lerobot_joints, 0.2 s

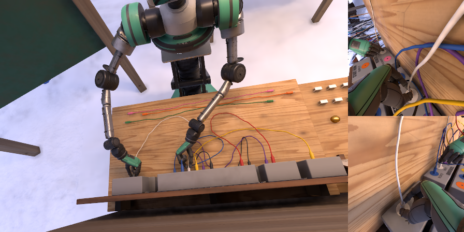R joints 50 47 -48 62 88 -42 -127, 665 -364 50, 79 -23 -57, -3 91 -41, 4, tips 14 34 125, 16 61 126, 7 45 65, -10 42 57, -22 41 52. L joints 43 5 -54 67 12 -28 -64, 647 -71 47, 92 11 -38, -1 97 25, 1, tips 15 -34 125, 16 -55 126, 6 -44 68, -10 -41 60, -22 -40 54. Torso joints 290. Base. Camera 750 26 1021, -37 -14 -92, 8 98 -18
{"right_j1.pos": 50.0, "right_j2.pos": 47.1, "right_j3.pos": -48.1, "right_j4.pos": 62.3, "right_j5.pos": 88.4, "right_j6.pos": -42.4, "right_j7.pos": -126.7, "right_grip.pos": 4, "right_thumb_x.pos": 14.4, "right_thumb_y.pos": 34.0, "right_thumb_z.pos": 124.7, "right_index_x.pos": 16.2, "right_index_y.pos": 60.7, "right_index_z.pos": 125.7, "right_middle_x.pos": 6.7, "right_middle_y.pos": 44.6, "right_middle_z.pos": 64.6, "right_ring_x.pos": -9.7, "right_ring_y.pos": 42.0, "right_ring_z.pos": 57.4, "right_little_x.pos": -22.1, "right_little_y.pos": 41.0, "right_little_z.pos": 52.1, "left_j1.pos": 43.0, "left_j2.pos": 5.4, "left_j3.pos": -53.9, "left_j4.pos": 67.2, "left_j5.pos": 11.8, "left_j6.pos": -28.2, "left_j7.pos": -64.0, "left_grip.pos": 1, "left_thumb_x.pos": 15.2, "left_thumb_y.pos": -33.8, "left_thumb_z.pos": 124.5, "left_index_x.pos": 16.3, "left_index_y.pos": -55.0, "left_index_z.pos": 125.6, "left_middle_x.pos": 6.2, "left_middle_y.pos": -44.3, "left_middle_z.pos": 68.0, "left_ring_x.pos": -10.2, "left_ring_y.pos": -41.4, "left_ring_z.pos": 60.3, "left_little_x.pos": -21.5, "left_little_y.pos": -40.4, "left_little_z.pos": 54.3, "t1.pos": 290.0, "forward.pos": 0.0, "left.pos": 0.0, "turn_left.pos": 0.0}

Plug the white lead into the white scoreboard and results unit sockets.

{"right_j1.pos": 49.8, "right_j2.pos": 47.2, "right_j3.pos": -48.1, "right_j4.pos": 62.6, "right_j5.pos": 88.4, "right_j6.pos": -42.3, "right_j7.pos": -126.6, "right_grip.pos": 7, "right_thumb_x.pos": 14.4, "right_thumb_y.pos": 32.3, "right_thumb_z.pos": 124.5, "right_index_x.pos": 16.0, "right_index_y.pos": 62.0, "right_index_z.pos": 125.6, "right_middle_x.pos": 6.6, "right_middle_y.pos": 44.6, "right_middle_z.pos": 64.8, "right_ring_x.pos": -9.8, "right_ring_y.pos": 42.0, "right_ring_z.pos": 57.6, "right_little_x.pos": -21.9, "right_little_y.pos": 41.0, "right_little_z.pos": 51.6, "left_j1.pos": 43.0, "left_j2.pos": 5.3, "left_j3.pos": -53.9, "left_j4.pos": 67.1, "left_j5.pos": 11.6, "left_j6.pos": -28.2, "left_j7.pos": -63.9, "left_grip.pos": 18, "left_thumb_x.pos": 15.2, "left_thumb_y.pos": -23.8, "left_thumb_z.pos": 124.5, "left_index_x.pos": 14.9, "left_index_y.pos": -68.4, "left_index_z.pos": 125.0, "left_middle_x.pos": 6.2, "left_middle_y.pos": -45.3, "left_middle_z.pos": 72.0, "left_ring_x.pos": -10.3, "left_ring_y.pos": -41.1, "left_ring_z.pos": 62.9, "left_little_x.pos": -20.7, "left_little_y.pos": -39.0, "left_little_z.pos": 58.6, "t1.pos": 290.0, "forward.pos": 0.1, "left.pos": 0.0, "turn_left.pos": 0.0}
